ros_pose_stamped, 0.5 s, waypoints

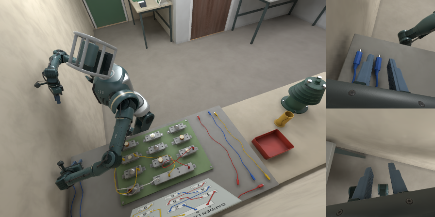R 385 -198 276, 42 4 -91, 11 -99 0, 30. L 501 174 41, -25 -71 -66, -94 34 0, 27. Base. Camera 167 822 1005, -32 -50 -80, -77 63 -9
right_pose: {position: {x: 0.3851, y: -0.1983, z: 0.2756}, orientation: {x: -0.975, y: -0.054, z: -0.216, w: 0.009}}
right_gripper: {position: 0.0303}
left_pose: {position: {x: 0.5010, y: 0.1741, z: 0.0405}, orientation: {x: 0.524, y: -0.745, z: 0.239, w: 0.338}}
left_gripper: {position: 0.0272}
base: {forward: 0.0000, left: 0.0000, turn_left: 0.000}

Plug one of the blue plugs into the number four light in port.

right_pose: {position: {x: 0.3852, y: -0.1984, z: 0.2755}, orientation: {x: -0.975, y: -0.054, z: -0.216, w: 0.010}}
left_pose: {position: {x: 0.5016, y: 0.1704, z: 0.0127}, orientation: {x: 0.531, y: -0.739, z: 0.241, w: 0.337}}
base: {forward: -0.0001, left: 0.0000, turn_left: 0.000}
